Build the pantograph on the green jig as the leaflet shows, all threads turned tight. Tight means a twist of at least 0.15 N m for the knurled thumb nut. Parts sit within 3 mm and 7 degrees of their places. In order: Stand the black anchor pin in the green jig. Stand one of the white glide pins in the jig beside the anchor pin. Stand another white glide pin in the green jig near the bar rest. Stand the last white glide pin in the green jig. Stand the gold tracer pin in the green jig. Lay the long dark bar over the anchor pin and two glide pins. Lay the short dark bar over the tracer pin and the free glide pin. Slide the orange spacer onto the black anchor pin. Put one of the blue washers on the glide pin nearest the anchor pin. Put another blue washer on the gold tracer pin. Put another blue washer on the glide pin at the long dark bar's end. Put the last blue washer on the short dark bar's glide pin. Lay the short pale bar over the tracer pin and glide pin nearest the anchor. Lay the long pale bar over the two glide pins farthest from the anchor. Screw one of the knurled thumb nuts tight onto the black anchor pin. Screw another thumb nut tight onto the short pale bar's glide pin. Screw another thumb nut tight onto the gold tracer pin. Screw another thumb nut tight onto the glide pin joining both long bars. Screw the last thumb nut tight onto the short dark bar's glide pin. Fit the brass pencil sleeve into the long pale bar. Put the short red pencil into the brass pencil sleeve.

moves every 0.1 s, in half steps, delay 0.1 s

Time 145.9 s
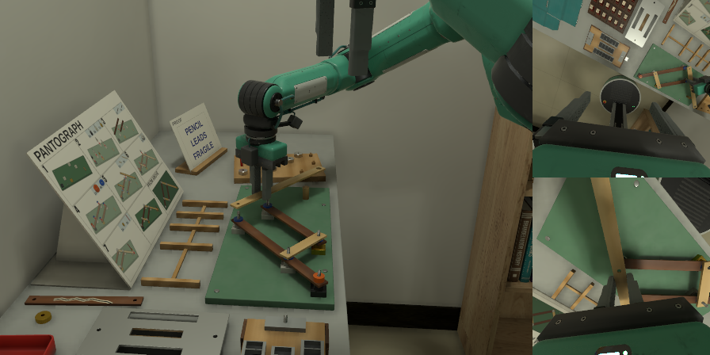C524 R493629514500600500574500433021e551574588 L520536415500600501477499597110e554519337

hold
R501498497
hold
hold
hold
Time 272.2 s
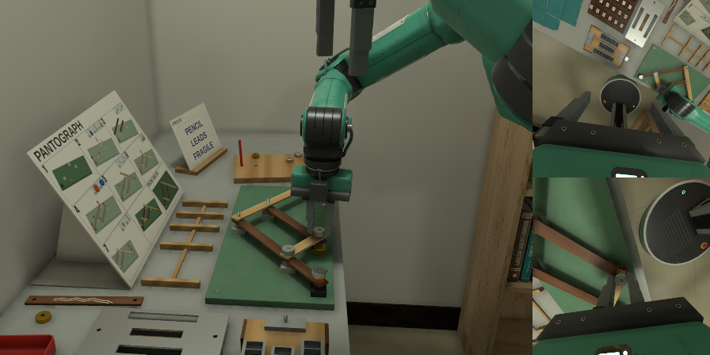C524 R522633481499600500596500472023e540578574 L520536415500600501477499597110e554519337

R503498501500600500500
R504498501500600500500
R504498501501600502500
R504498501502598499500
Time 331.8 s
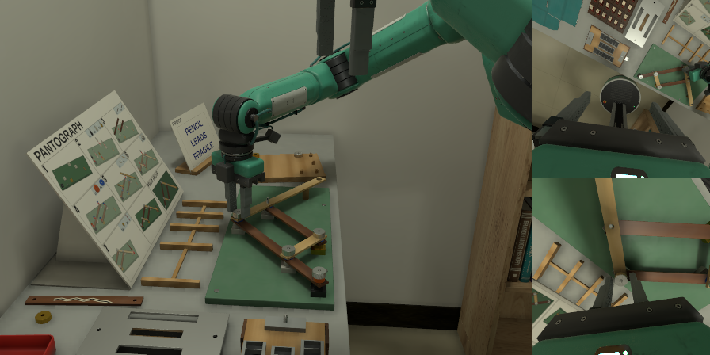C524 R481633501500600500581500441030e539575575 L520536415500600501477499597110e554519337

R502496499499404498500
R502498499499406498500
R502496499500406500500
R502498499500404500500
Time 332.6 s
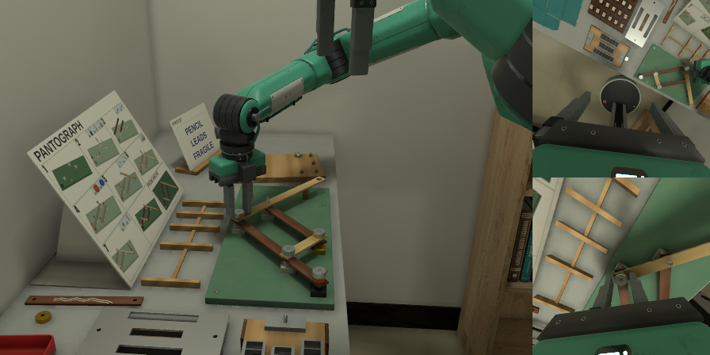C524 R481633501500600500573500568030e535566577 L520536415500600501477499597110e554519337

R502496499500404500500
R504496499500406500500
R502496499500406500500
R502498499500426500500
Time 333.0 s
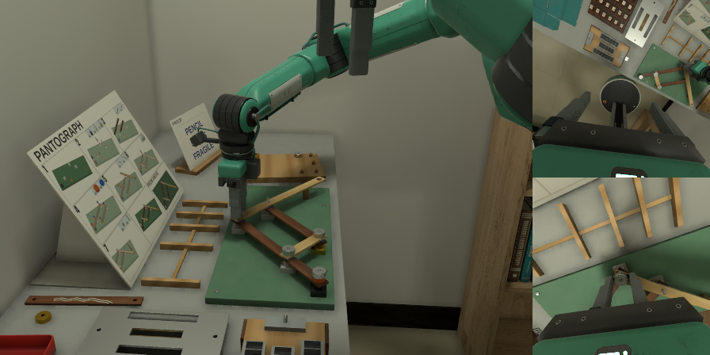C524 R481633501500600500513500599030e533563578 L520536415500600501477499597110e554519337

R502498499500462500500
hold
hold
R502498499500506500486
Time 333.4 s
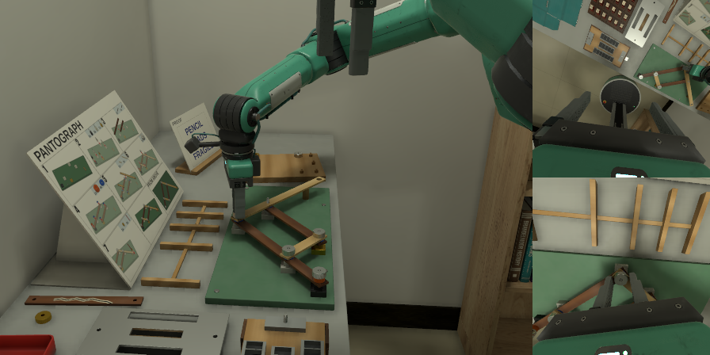C524 R481633501500600500479500598030e533561578 L520536415500600501477499597110e554519337

R502498499500538500500
R502498499500574500500
R502498499500592500500
R502498499501596502493
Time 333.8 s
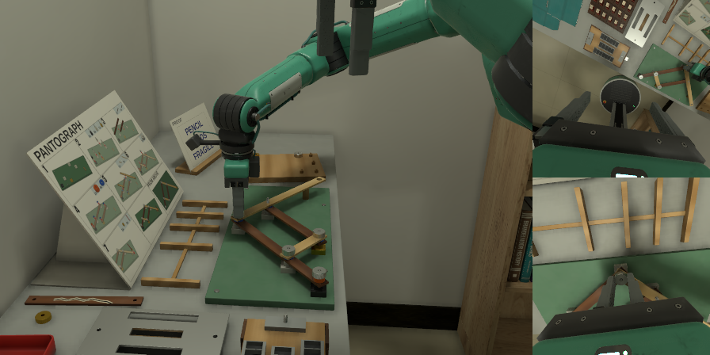C524 R481633501500600500505500600022e533562578 L520536415500600501477499597110e554519337

R502498499501594502500
R502498499500594500504
R502498499500596500500
R502498499501596502500
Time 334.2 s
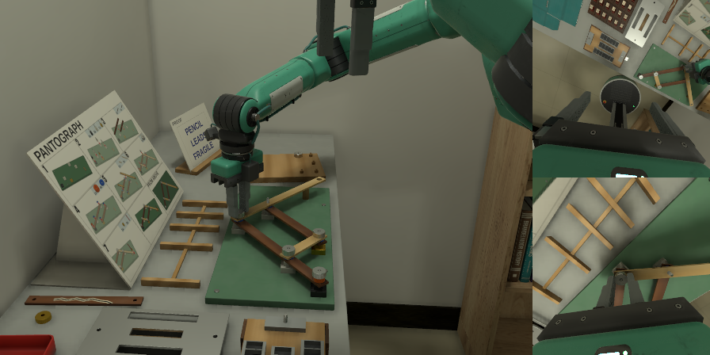C524 R481633501500600500574500568022e535567577 L520536415500600501477499597110e554519337

R503498501501596502500
R504498501501594502500
R504498501500596500500
R504498499500596500500
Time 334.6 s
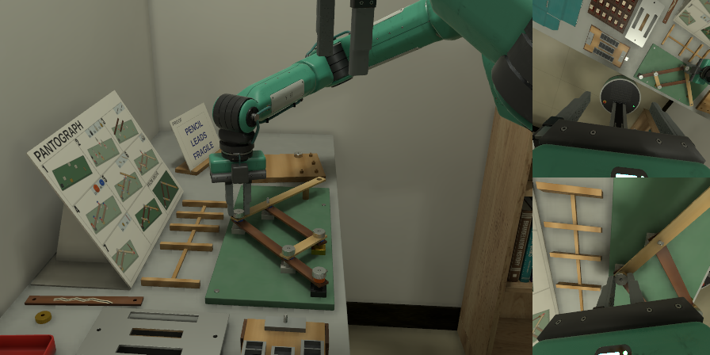C524 R481632501500600500599500514022e536569577 L520536415500600501477499597110e554519337

R504498499500596500500
R504498501501594502500
R504498501500594500500
R504498501500596500500
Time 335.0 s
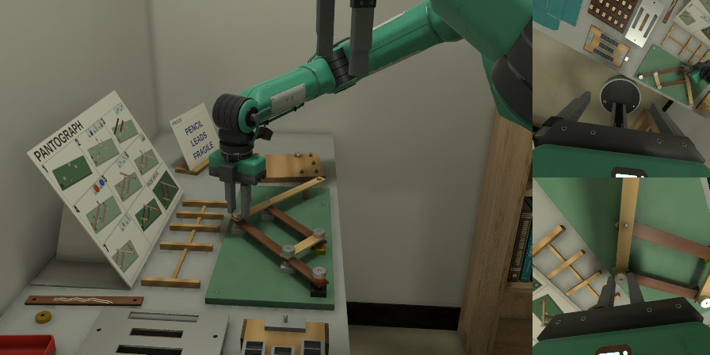C524 R481632501499600500580500440022e539574575 L520536415500600501477499597110e554519337

R504500501502596499500
R504500501502596499500
R504500501500594500500
R504498501501594502500
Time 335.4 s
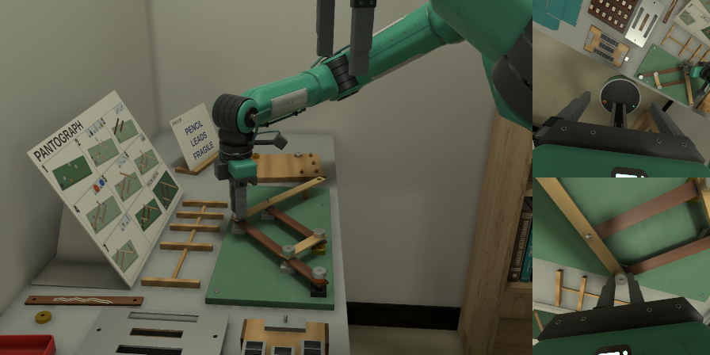C524 R481632501500600500524500403022e541578574 L520536415500600501477499597110e554519337

R506498498501596502500
R506498498500596500500
R506500498500594500500
R506500498500594500500
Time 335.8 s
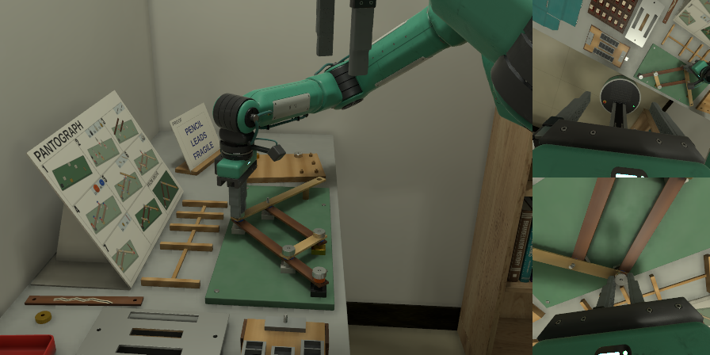C524 R481632501499600500464500407022e543582572 L520536415500600501477499597110e554519337

R506500498500596500500
R504498499500596500500
R504498501500580500500
R502498499500470500500
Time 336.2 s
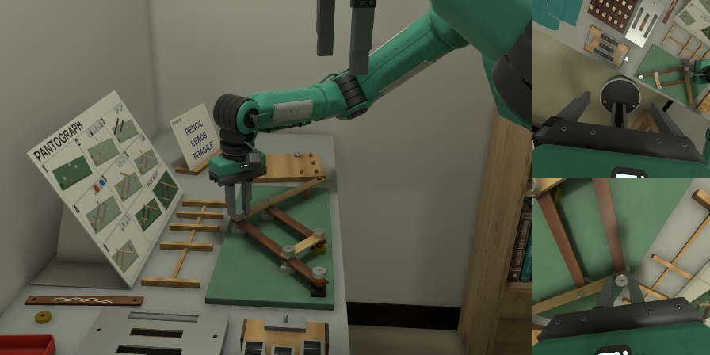C524 R481632501500600500414500450024e546588569 L520536415500600501477499597110e554519337

hold
hold
hold
hold
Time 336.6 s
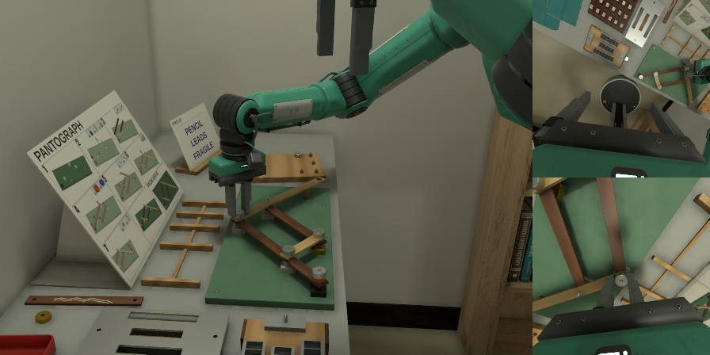C524 R481633501500600500420500439022e545586570 L520536415500600501477499597110e554519337

R502498499500516500490
R502498499501552502500
R502498499501566502500
R504498501500542500500
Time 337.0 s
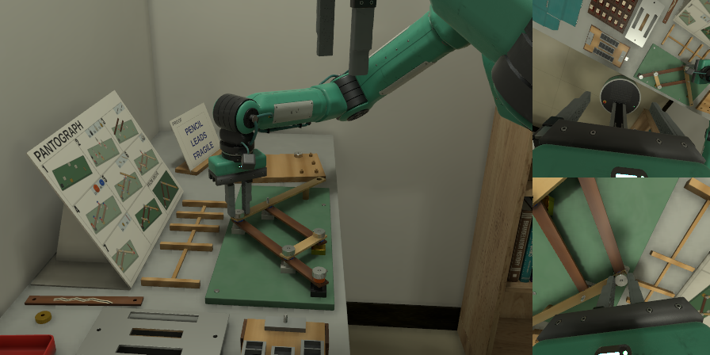C524 R481633501499600500407499464022e546589568 L520536415500600501477499597110e554519337

hold
hold
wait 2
R504498499500500500512
hold
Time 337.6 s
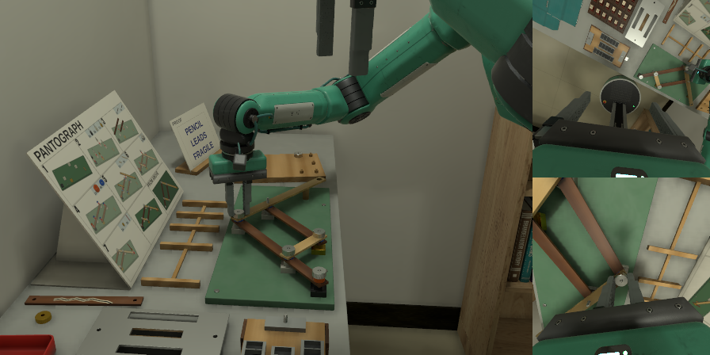C524 R481632501499600500405499469022e546589568 L520536415500600501477499597110e554519337

hold
R502498499
hold
hold
R503490503
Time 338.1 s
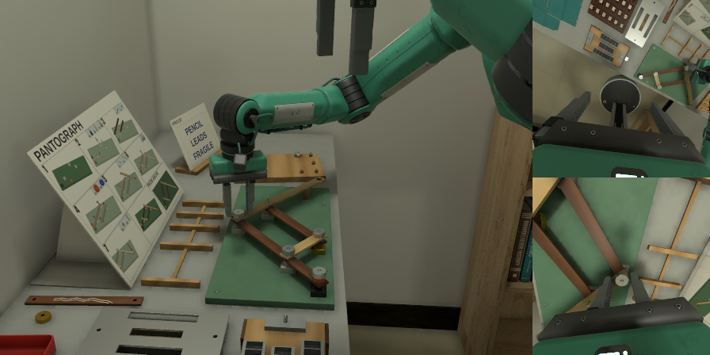C524 R481633501499600500405499469034e546589568 L520536415500600501477499597110e554519337

R506474513
R514466535
R523470568500498500500
R531480593500496500500
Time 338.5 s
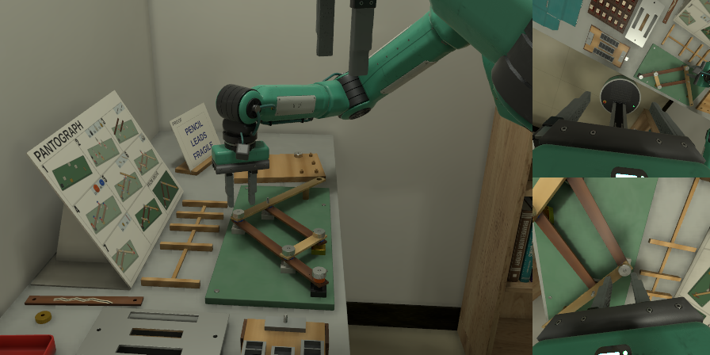C524 R483627508499600500405499469034e549586575 L520536415500600501477499597110e554519337

R535488604500496500500
R536492606500496500500
R535494604500496500500
R535494604500496500500
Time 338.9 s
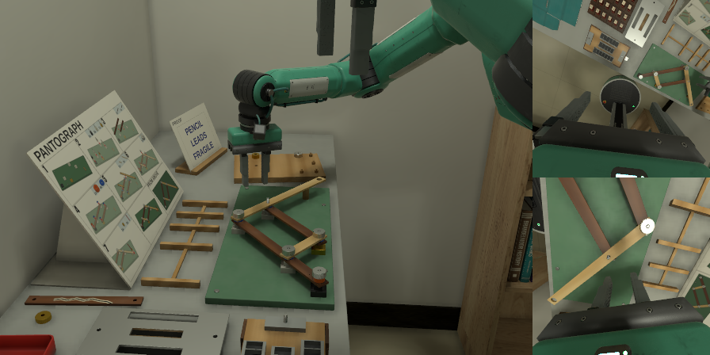C524 R489626528499600500406499466034e558579588 L520536416500600501477499597110e554519337

R537494604502494499500
R538494605
R538494605500496500500
R536494606500496500500
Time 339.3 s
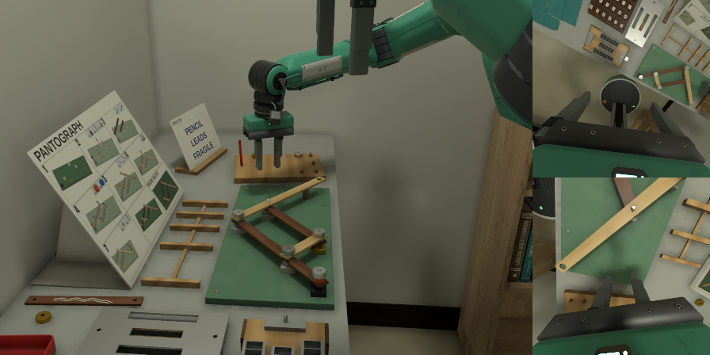C524 R497626550499600500407499463034e570563604 L520536415500600501477499597110e554519337

R536494606500494500500
R535494604500494500500
R535492604502494499500
R535492602502496499500
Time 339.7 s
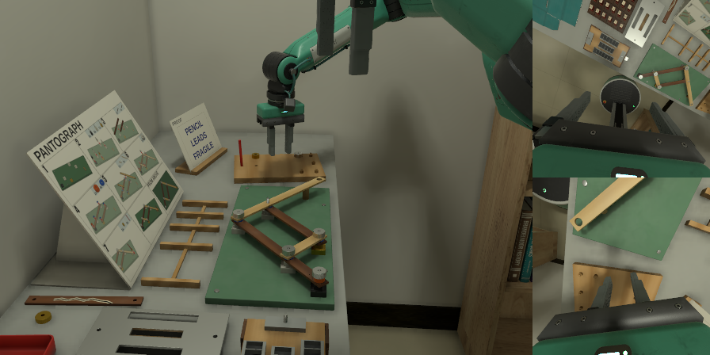C524 R504626572499600499408499460034e577535615 L520536416500600501477499597110e554519337

R534490607500496500500
R534492607500496500500
R537494608501496502500
R536500600500496500500
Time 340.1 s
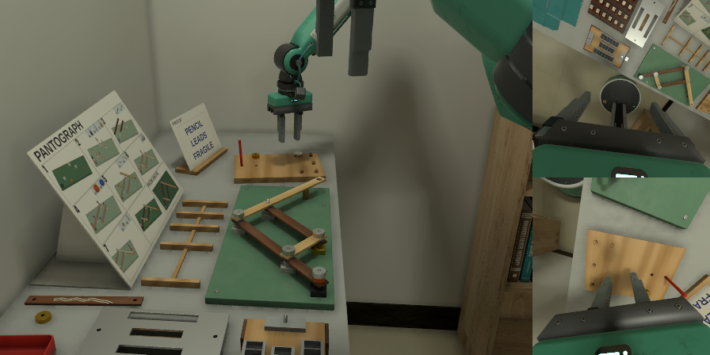C524 R511625597500600500410499457034e573500611 L520536415500600501477499597110e554519337

R531506585502496499500
R523516562
R513522532
R506522511
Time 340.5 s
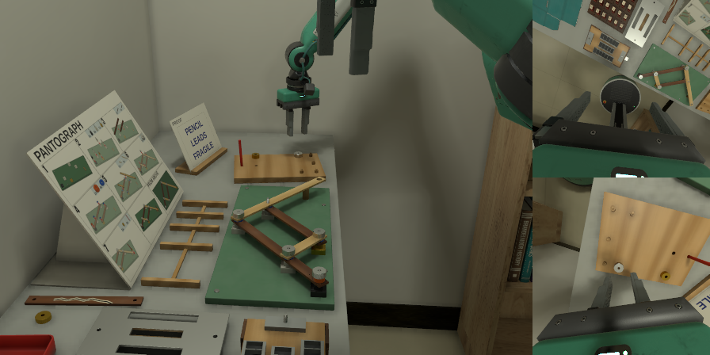C524 R515629611500600500410500456034e575500612 L520536415500600501477499597110e554519337

R504512501
R502502499
hold
hold
hold
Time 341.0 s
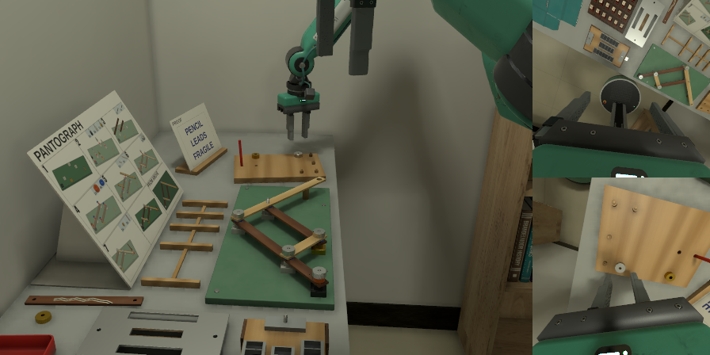C524 R516631611500600500410500456034e574502612 L520536415500600501477499597110e554519337

R504506499
R506524498
R508540497
R506544498
R503538497
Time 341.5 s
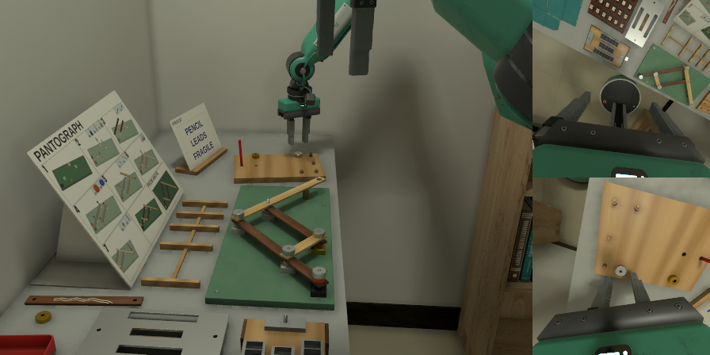C524 R516637611500600500410500455034e575509613 L520536415500600501477499597110e554519337

R502528499
R504518499
R504508499
R502502499
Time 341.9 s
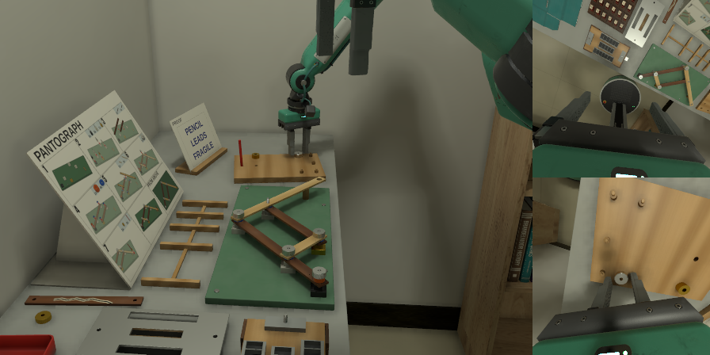C524 R516643611500600500410500456034e575514614 L520536415500600501477499597110e554519337

hold
hold
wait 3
R501498497500500500466
hold
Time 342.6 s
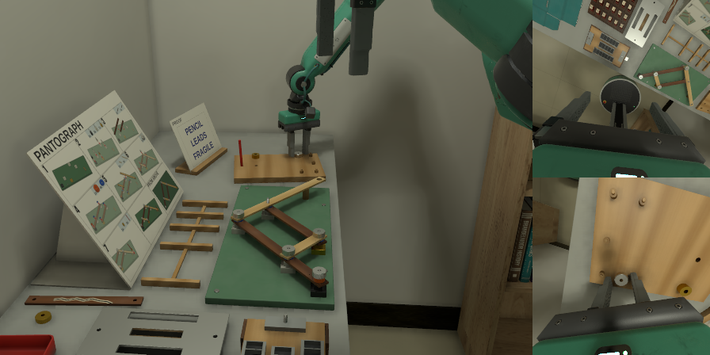C524 R516643611500600500410500456034e575515614 L520536415500600501477499597110e554519337

hold
hold
R502488499
R501466497
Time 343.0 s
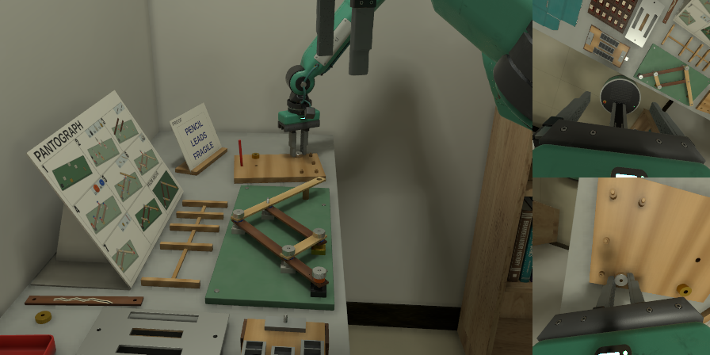C524 R516643611500600500410500456023e575515614 L520536415500600501477499597110e554519337

R499444484500496500500
R495426461500492500500
R489426436500486500500
R484442415500480500500
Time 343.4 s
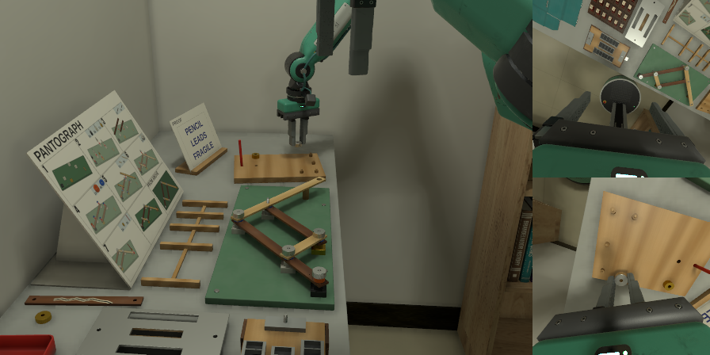C524 R515630604500600500413500451023e574502612 L520536415500600501477499597110e554519337

R481464399498478501500
R479480393498476501500
R478490391499474498500
R479494389499474498500
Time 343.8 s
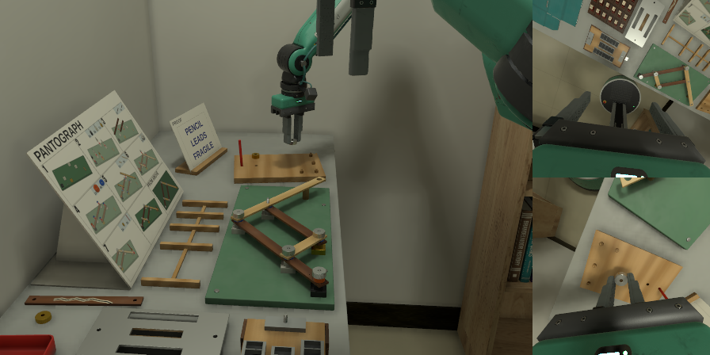C524 R511625585500600500422500438023e573503612 L520536415500600501477499597110e554519337

R479494389498476501500
R480494393498476501500
R479494395500476500500
R479494393500476500500
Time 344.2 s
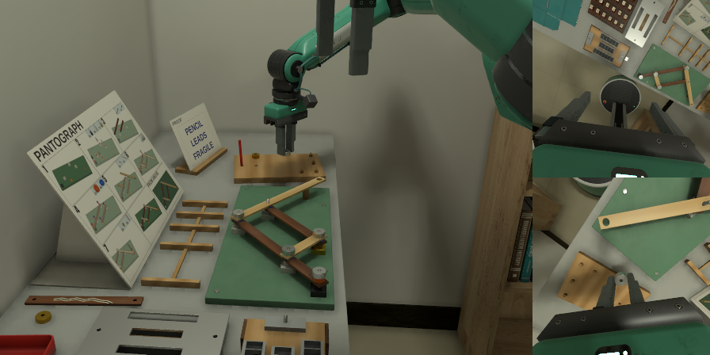C524 R506623563500600499434500425023e577532615 L520536415500600501477499597110e554519337

R477492388500476500500
R477494388500476500500
R479494389500474500500
R480496391500474500500
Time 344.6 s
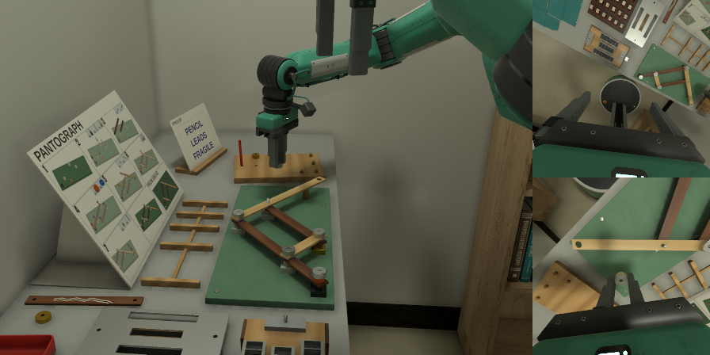C524 R501622540500600500449500414022e572564605 L520536415500600501477499597110e554519337

R481500399500476500500
R483508413500480500500
R488516434500486500500
R496522463
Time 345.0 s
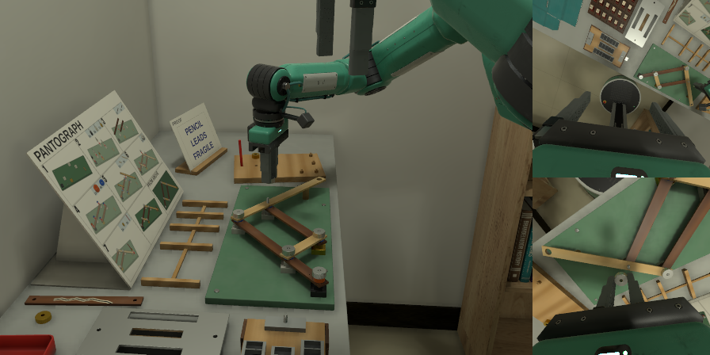C524 R496623520500600500464500407022e560578591 L520536415500600500477499597110e554519337

R500522487499498503500
R504514499
hold
R502498499500500500500
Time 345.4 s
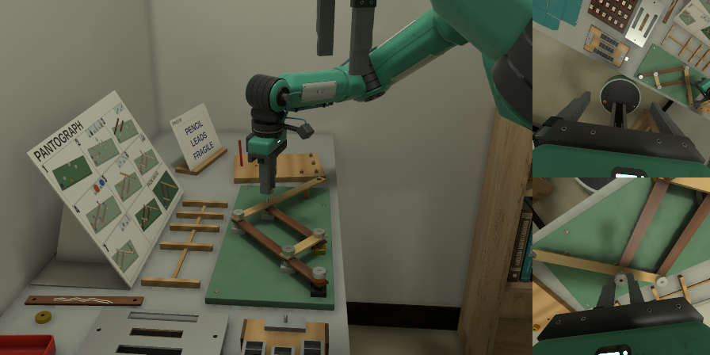C524 R496627517499600500465500406022e559581587 L520536415500600500477499597110e554519337

hold
hold
R502498499
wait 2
R502500499
R502502499
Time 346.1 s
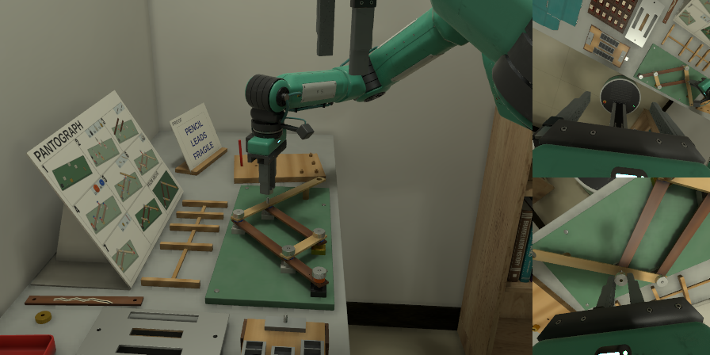C524 R496627517500600500465500406022e559581587 L520536415500600501477499597110e554519337

R502504499
R503504501
R503506501
R502506499
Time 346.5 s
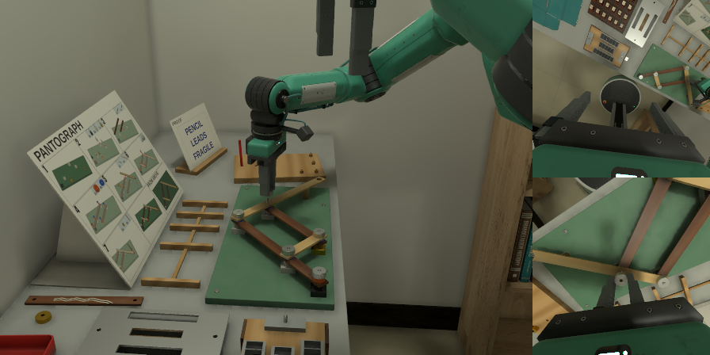C524 R496628518500600500465500406022e559581587 L520536415500600501477499597110e554519337

R504506499
R504508499
R502508499
R501508497
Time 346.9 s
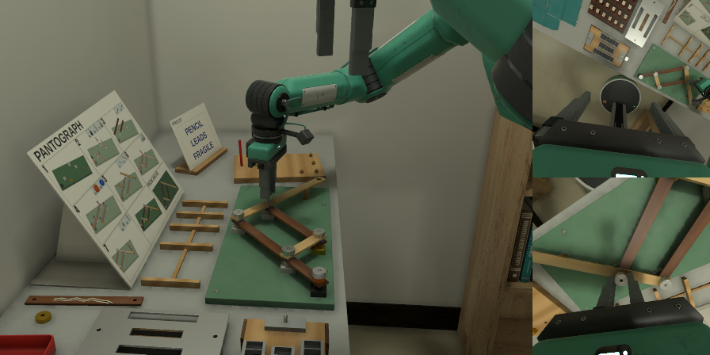C524 R496630518500600500465500406022e559581587 L520536415500600501477499597110e554519337

R502506499
R504506499
R502506499
hold
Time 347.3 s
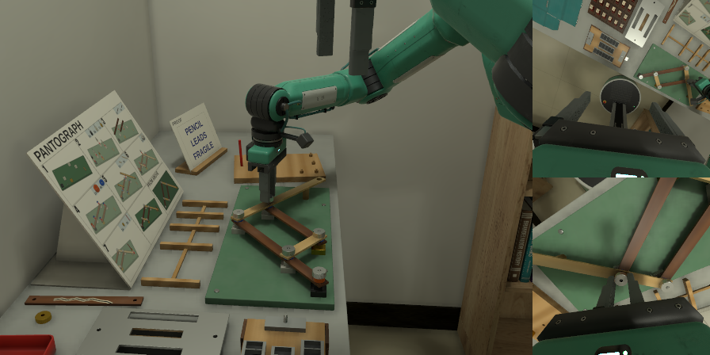C524 R496632517500600500465500406022e560582587 L520536415500600501477499597110e554519337

R502498499
hold
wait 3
R502498499500502500504
R502498499500528500500
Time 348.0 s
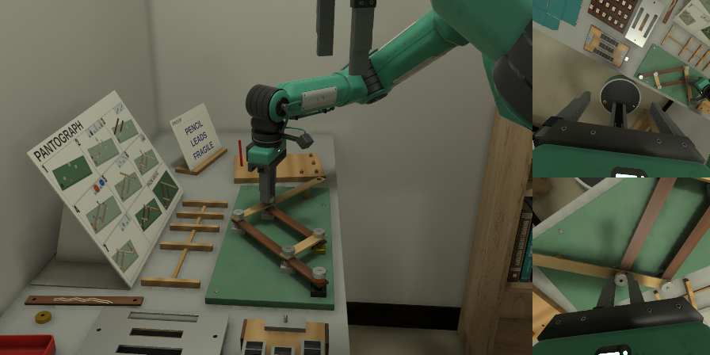C524 R496632517500600500465500406022e560582587 L520536415500600501477499597110e554519337

R502498499500564500500
R504498499501588502500
R503498497501596502500
R503498497500596500500
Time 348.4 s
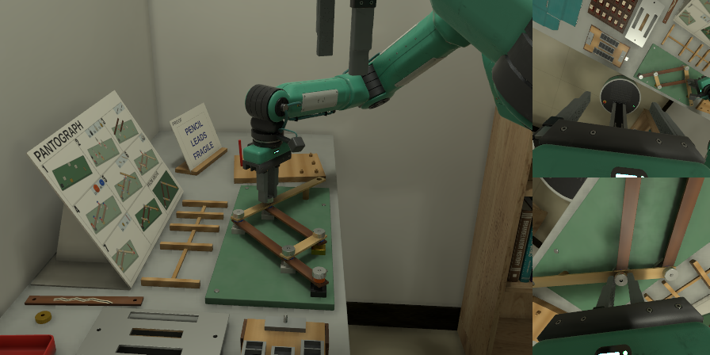C524 R496632518500600500433500426022e561586585 L520536415500600501477499597110e554519337

R501498497498596501500
R502498499501596502500
R502498499501596502500
R501498497500594500500
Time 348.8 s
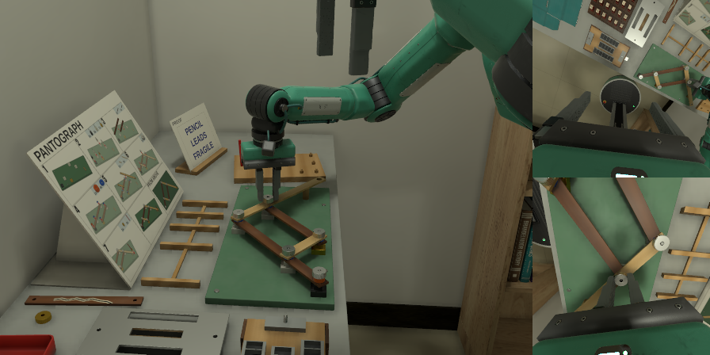C524 R496632518500600500401500487022e565593580 L520536415500600501477499597110e554519337

R501500497498596501500
R501500497501596502500
R504500499501584502500
R501500497500550500500
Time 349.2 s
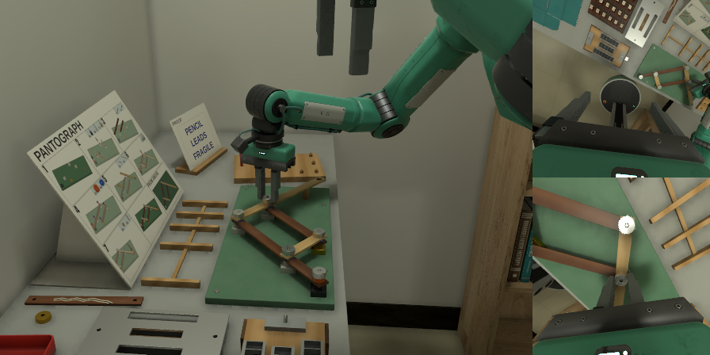C524 R496632518500600500415500553022e569601572 L520536415500600501477499597110e554519337

hold
hold
R502500499500498500510
R502498499500470500508
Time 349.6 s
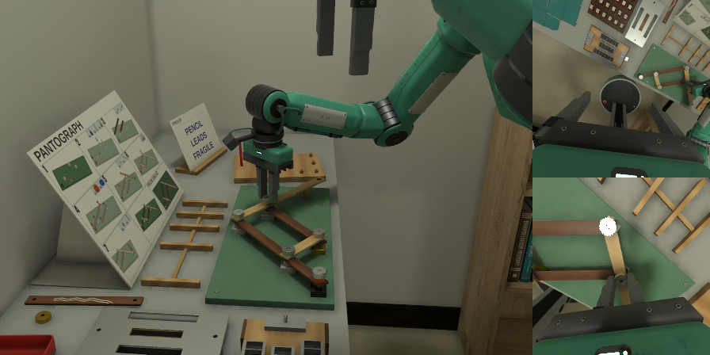C524 R496632517500600500429500571022e570604568 L520536415500600501477499597110e554519337

R502498499500432500500
R502496499498408501500
R502498499500402500500
R503498501500402500500
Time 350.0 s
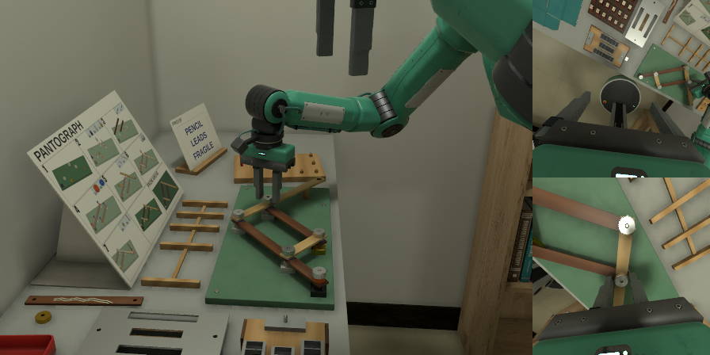C524 R496632517500600500404500528030e567596577 L520536415500600501477499597110e554519337

R502498499500402500500
R502498499500402500500
R502498499500402500500
R502498499500402500500
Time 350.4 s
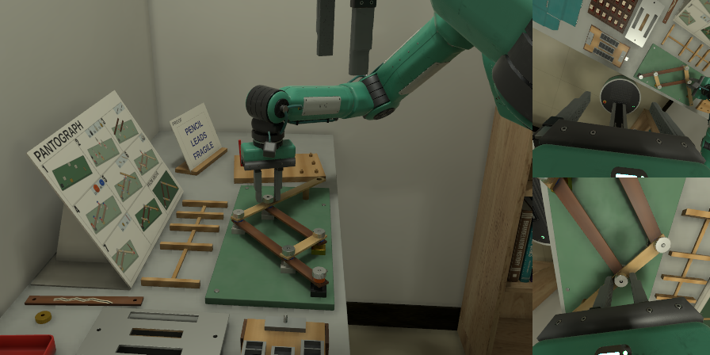C524 R496632517499600500405500467030e563590582 L520536415500600501477499597110e554519337

R502496499500404500500
R502496499499402498500
R502498499499402498500
R500498500500402500500
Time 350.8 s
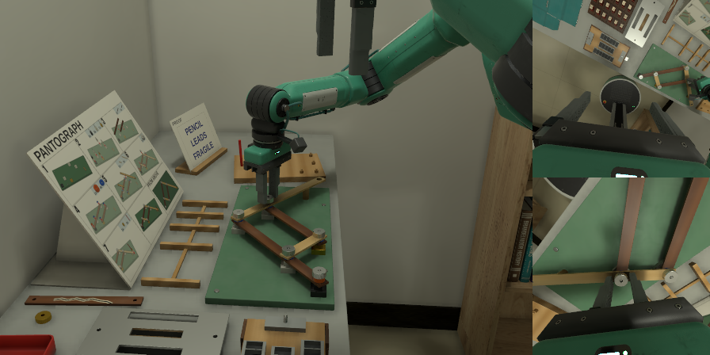C524 R496632517500600500458500409030e559580588 L520536415500600501477499597110e554519337

R502498499500402500500
R502496499500402500500
R504498499500402500500
R502498499500402500500
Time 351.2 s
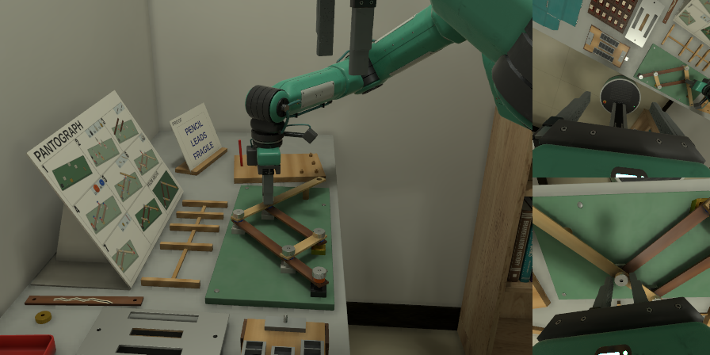C524 R496632517500600500518500402030e556576590 L520536415500600501477499597110e554519337

R502498499500402500500
R502498499500402500500
R502498499500400500500
R501496497500402500500
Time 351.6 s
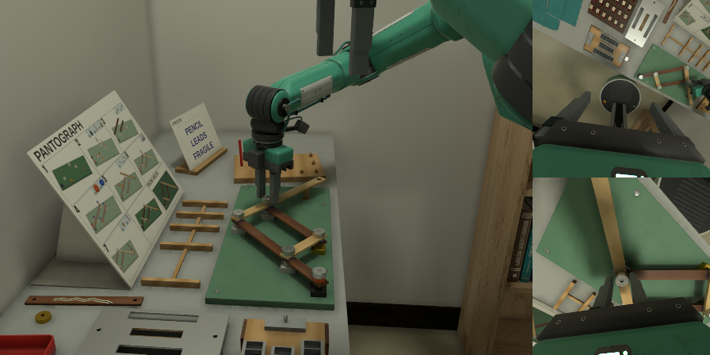C524 R496633518500600500578500437030e554571592 L520536415500600501477499597110e554519337

R502498499502404499500
R502498499502402499500
R502498499500402500500
R502496499500402500500
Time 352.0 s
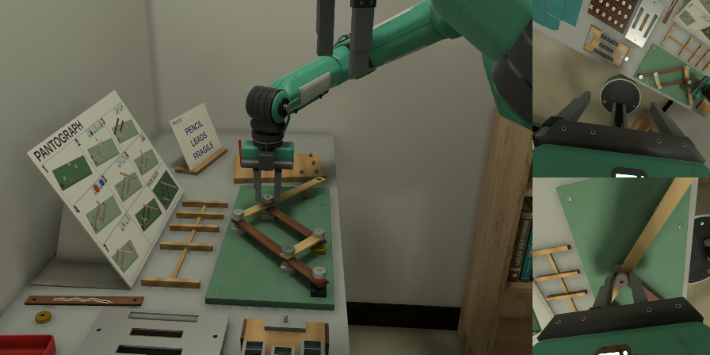C524 R496633518499600500599501512030e552566593 L520536415500600501477499597110e554519337

R504498499500402500500
R503498497500402500500
R502498499502402499500
R502496499502410499500
